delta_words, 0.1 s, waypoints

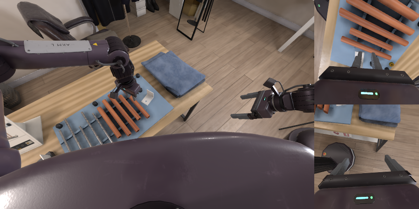R 375 497 236, -40 87 30, 60 0 80, 110. L -134 553 319, 0 100 0, -86 0 51, 28. Base. Head -8 64. Camera 689, 0 90 44, 100 0 0

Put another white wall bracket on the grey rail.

R right 0 tipaway 0 L right 30 up 1 away 25 cw 22 open 1 B500500500
